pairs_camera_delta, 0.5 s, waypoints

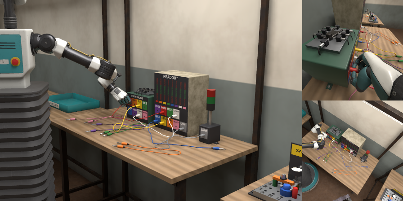R -144 27 2226, 45 76 48, 57 17 -80, 0, tips 12 37 104, 18 58 108, 7 45 62, -10 43 56, -22 42 51. Base. Camera 1435, 0 -98 -21

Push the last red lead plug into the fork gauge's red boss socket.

position x=+2 y=+0 z=+0 rotation rx=+0.3 ry=-0.5 rz=-0.5 thumb thumb_x=+7 thumb_y=+13 thumb_z=-7 index index_x=+3 index_y=-15 index_z=-10 middle middle_x=+0 middle_y=+0 middle_z=+4 ring ring_x=+0 ring_y=-1 ring_z=+2 little little_x=+0 little_y=-1 little_z=+2 | base forward=+0 left=+0 turn_left=+0.1
